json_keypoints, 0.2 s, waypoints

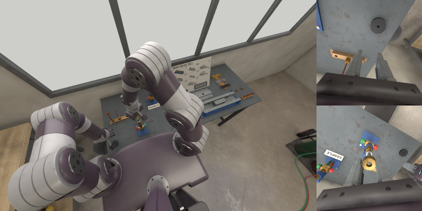R 319 0 1082, -1 -1 -100, -59 81 0, 31. L 324 225 935, 29 3 -96, -13 99 0, 34. Base. Camera 4 -23 1726, 47 -18 -86, -36 -93 0
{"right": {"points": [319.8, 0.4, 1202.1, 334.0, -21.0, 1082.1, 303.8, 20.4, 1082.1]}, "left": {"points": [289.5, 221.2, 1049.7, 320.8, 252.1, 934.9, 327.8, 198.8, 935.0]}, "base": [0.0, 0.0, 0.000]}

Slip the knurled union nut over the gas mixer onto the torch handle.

{"right": {"points": [320.0, -0.7, 1202.4, 325.0, -9.6, 1082.5, 313.2, 6.6, 1082.4]}, "left": {"points": [289.7, 220.8, 1049.8, 320.9, 251.8, 934.9, 327.9, 198.5, 935.0]}}
